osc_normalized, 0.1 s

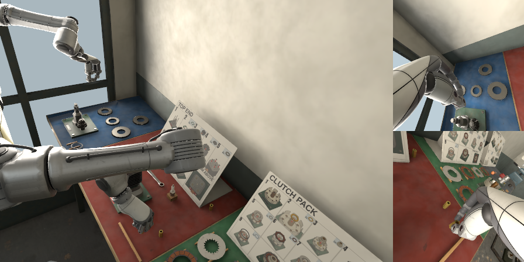R 417 -219 908, 0 0 -100, 48 -87 0, 0, tips 17 39 134, 18 63 135, 7 47 70, -11 45 62. L 504 439 1169, 0 0 -100, -87 -50 0, 0, tips 19 -44 122, 20 -58 124, 7 -47 74, -11 -45 65. Base. Camera 155 -748 1757, 53 62 -58, 80 -59 11

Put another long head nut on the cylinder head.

[0.000, 0.000, 0.000, 0.000, 0.000, 0.000, 1.00, 0.000, 0.000, 0.000, 0.000, 0.000, 0.000, 0.000, 0.000, 0.000, 0.000, 0.009, -0.001, 0.000, 0.000, 0.000, 0.000, 0.000, 0.000, 1.00, 0.000, 0.000, 0.000, 0.000, 0.000, 0.000, 0.000, 0.000, 0.000, 0.000, 0.000, 0.000, 0.000, 0.000, 0.000]
